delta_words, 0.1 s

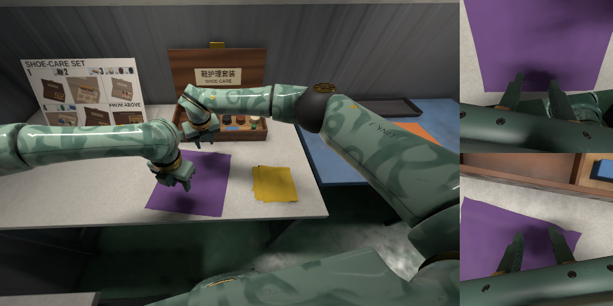R -93 472 414, -2 98 18, 92 -5 40, 38. L -151 470 242, 0 100 1, 94 0 -35, 38. Base. Head -12 52. Camera 1348, 0 79 61, 100 0 0

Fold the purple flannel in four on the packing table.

R left 4 down 1 near 2 tipaway 1 cw 10 tipleft 1 L right 10 down 5 near 23 ccw 9 B500500500 E500500
